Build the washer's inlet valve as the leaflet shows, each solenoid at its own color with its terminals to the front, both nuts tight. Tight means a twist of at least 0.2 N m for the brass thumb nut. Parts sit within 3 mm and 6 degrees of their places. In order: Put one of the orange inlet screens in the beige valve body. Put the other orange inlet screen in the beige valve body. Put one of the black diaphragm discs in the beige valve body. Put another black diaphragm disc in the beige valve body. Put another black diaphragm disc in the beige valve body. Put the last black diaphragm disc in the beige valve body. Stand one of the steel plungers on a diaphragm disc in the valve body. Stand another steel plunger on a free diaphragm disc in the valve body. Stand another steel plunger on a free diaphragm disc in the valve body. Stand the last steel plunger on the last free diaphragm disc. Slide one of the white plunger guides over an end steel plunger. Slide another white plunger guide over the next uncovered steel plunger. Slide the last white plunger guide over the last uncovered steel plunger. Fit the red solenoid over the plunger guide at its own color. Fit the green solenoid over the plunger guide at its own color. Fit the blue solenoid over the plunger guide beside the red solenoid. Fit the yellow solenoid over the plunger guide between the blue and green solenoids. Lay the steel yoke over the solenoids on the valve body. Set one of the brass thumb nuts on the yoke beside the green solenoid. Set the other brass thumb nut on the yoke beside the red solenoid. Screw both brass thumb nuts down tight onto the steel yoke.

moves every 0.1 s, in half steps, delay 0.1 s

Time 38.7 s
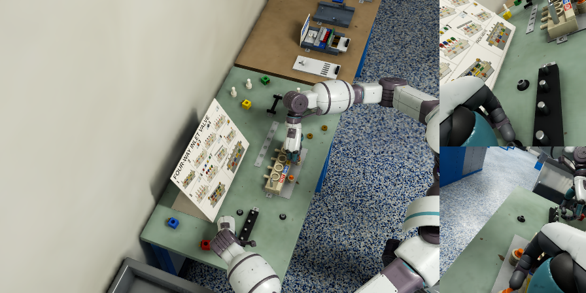C555 R547932533515599492461499408000t524543634i528568635m509555583e651899591 L473942450499600502511503401002t524459633i527430636m509444578e540875332

R500502500
R500504500
R500508500
R500512500
R500516500
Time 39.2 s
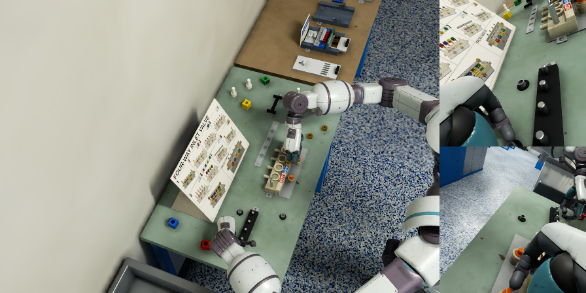C555 R547933533515599492461499408000t524543634i528568635m509555583e651899591 L473942450499600503511503401002t524459633i527430636m509444578e540875332

R500514500e502498502
R500512500
hold
hold
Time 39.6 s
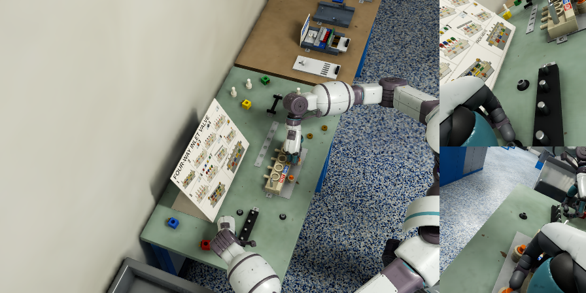C555 R547936533515599492461499408000t524543634i528568635m509555583e651899591 L473942450499600503511503401002t524459633i527430636m509444578e540875332

Ri500496498
Rt500502499i500497498
hold
R500500500t500501500i500499500
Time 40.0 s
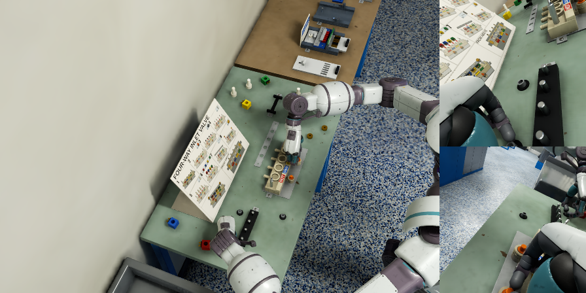C555 R547936533515599492461499408000t524543634i528568635m509555583e651899591 L473942450499600503511503401002t524459633i527430636m509444578e540875332

Rt501500500i500501500
Rt500499500
Ri500502500 L500502500
Rt500498500i500502501 L500490502
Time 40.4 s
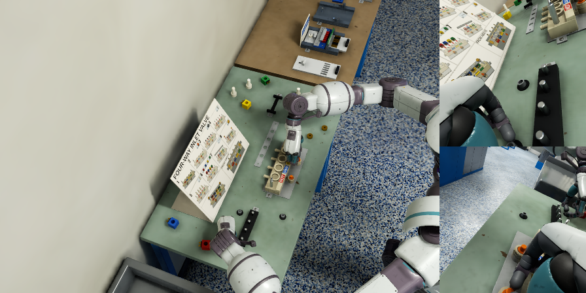C555 R547936533515599492461499408000t524542634i528568635m509555583e651899591 L473942450499600503511503401002t524459633i527430636m509444578e540875332

Rt500496499i499507500m500499505 L502476510
Rt500494499i499509500m500500507 L512464532502498500500
R500496500t500501500i499502500m499500507 L521466557e483492522
R500484500t500499500i499502500m499500505 L531472581500496500500e476496538
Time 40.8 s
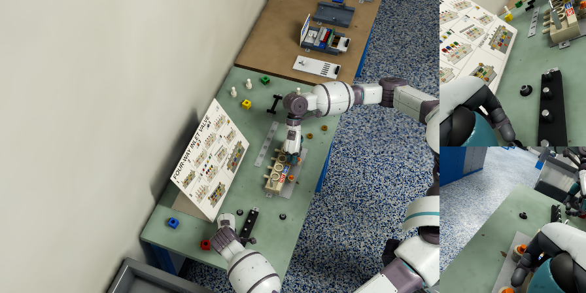C555 R547936533515599493461499408006t524539633i527575635m509554587e651899591 L474938452499600503512503401002t524459633i527430636m509444578e539874333

R498468502500502500500t500497500i499504500 L535478599e470502550
R494446508500506500500t500495500i499507500 L539486606500494500500e470508558
R487432515500512502500t500497500m500500501 L539490606500494500500
R474426531501520504500i500502500 L539486606500494502500
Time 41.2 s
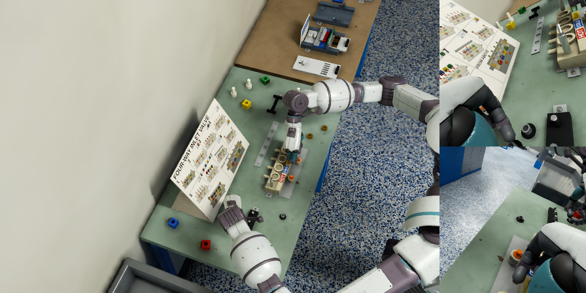C555 R546928534515599492458499409012t524535633i526581635m508554592e650896593 L482934474500600502516502401002t524459633i527430636m509444578e532875346

R465442545501526504500 L540490604500494500500
R453462562501532504500 L545492605500494500500
R441476573501536504500 L545488605500494502500e476508575
R434492579501538504500 L548488602500496502500e478504575
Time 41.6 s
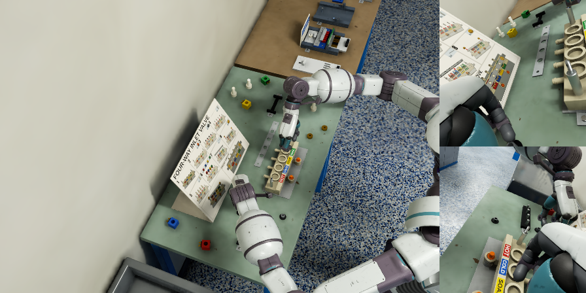C555 R538916544511599491441499419013t524535633i526582635m508554593e649891595 L491931495499600502520502402002t524459633i527430636m509444578e527878361

R432504579503538505500 L551486599500496500500e483506576
R430510580506538507500 L558488593500494500500e489512576
R428514578506538507500 L564488590500494500500e490512574
R425514575505538505500 L573488584500494502500e493512569
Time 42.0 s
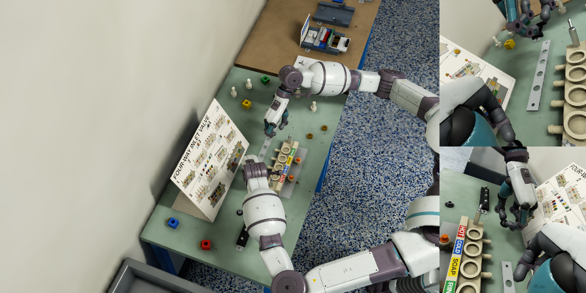C555 R523917561506599490421498438013t524535633i526582635m508554593e645890595 L502928515499600501523502403002t524459633i527430636m509444578e524879378

R422518571505538505500 L581490576500494502500e496514564
R417514566507538505500 L589490564500494500500e501514557
R415516560507538505500 L592494551500496500500
R412514555507540505500 L583500540
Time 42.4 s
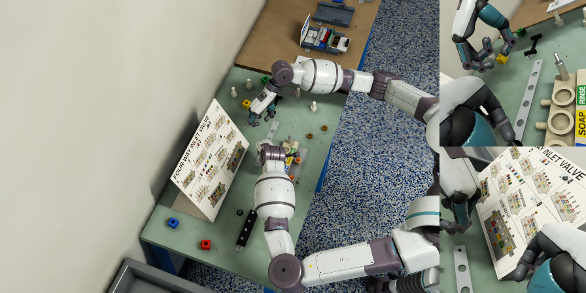C555 R506920576502600492408498461013t524535633i526582635m508554593e636889592 L520926530499600501528501404002t524459633i527430636m509444578e524882390

R409516552507540505500 L567510532502498500500
R404518547509538504500 L539520520
R401520541509538504500e427486468 L519524510
R402526537509538504500 L505518503
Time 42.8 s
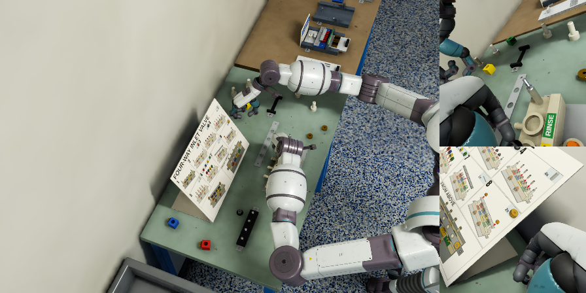C555 R487923586499600495401498488013t524535633i526582635m508554593e622888586 L531929536498600502529502404002t524459633i527430636m509444578e526886395

R408532536509536502500
R422546528507530503500
R439552522507520503500
R464552514505510503500
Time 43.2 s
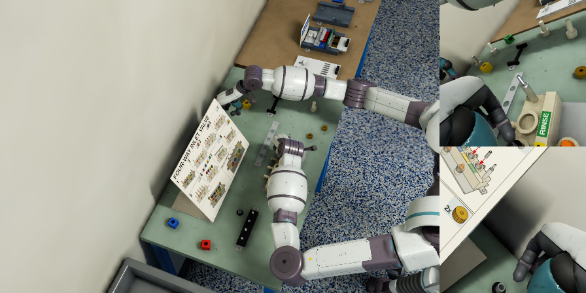C555 R470931594498600498401498511013t524535633i526582635m508554593e608886576 L532930536499600502529502404002t524459633i527430636m509444578e526887395

R483540508504504501500
R496524501
hold
hold
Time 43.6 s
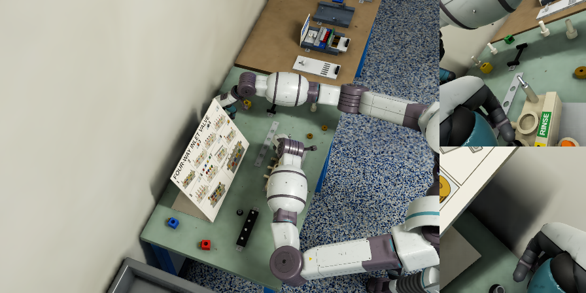C555 R466938595498600500401498514013t524535633i526582635m508554593e605887574 L532930536499600502529502404002t524459633i527430636m509444578e526887395

R500500500
hold
hold
L502500500
hold
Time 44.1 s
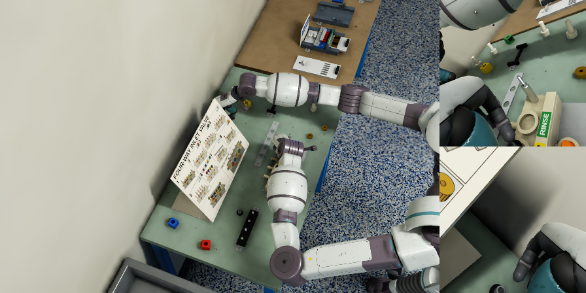C555 R466938595497600501401497514013t524535633i526582635m508554593e605887574 L532930536499600502529502404002t524459633i527430636m509444578e526887395

hold
hold
R498506498 L498502500
R497510495 L498506500
R493514489 L500508500
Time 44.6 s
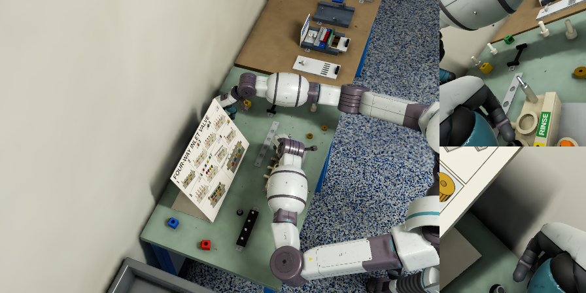C555 R466938595497600501401497514013t524535633i526582635m508554593e605887573 L532930536499600502529502404002t524459633i527430636m509444578e526887395

R491516488 L500508500
R491518490 L500508500500500502500
R494518493 L500508500
R497514497 L500510500
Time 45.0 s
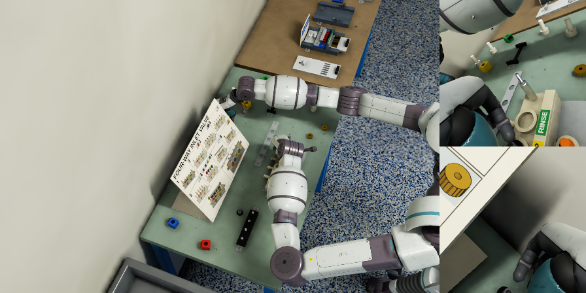C555 R465942593497600501401497514013t524535633i526582635m508554593e604888571 L532932536498600502529503404002t524459633i527430636m509444578e526888395

R500512500t500502500i500498500 L500512500
R500510502t500505500i500495500 L500512500
L500508502
Ri501495500
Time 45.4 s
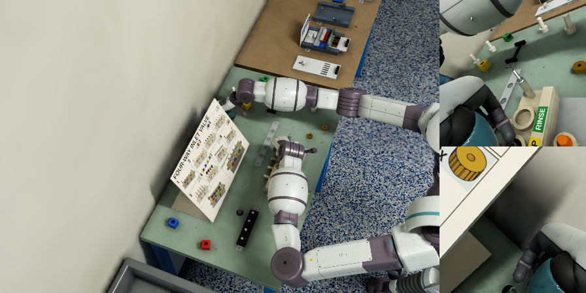C555 R464944592497600501401497514008t524538633i526579635m508554593e603889571 L532934536498600502529503404002t524459633i527430635m509444578e527889395

Ri501495500
R500502500t500501500i501495500
Rt500502500i500495500
Rt500504500i500495500
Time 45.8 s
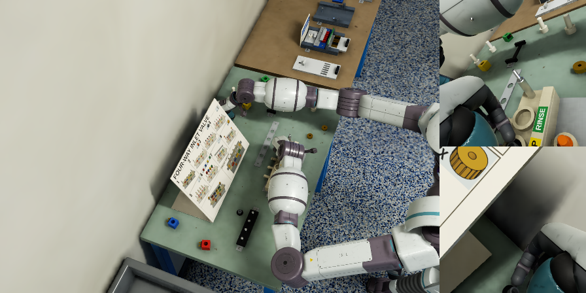C555 R464944592497600501401497514003t524540633i527573636m508554593e604889571 L532934536498600502529503404002t524459633i527430635m509444578e527889395

Rt500504500i500495500
Rt500500499i500499499
Rt501502498i501497497m500500498
Rt501504498i501496497m500499496
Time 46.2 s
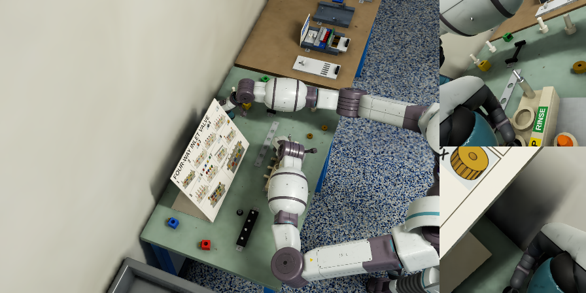C555 R465944592497600501401497514001t524541634i527571636m508554593e603889571 L532934536498600502529503404002t524459633i527430635m509444578e527889395

Rt501505498
Rm500500496 Lt501495498i501504499
Rt500503499i500497499m500500496 L500502500t500498499i500501499
R500498500m500500496 L500500500t500501500i500499500
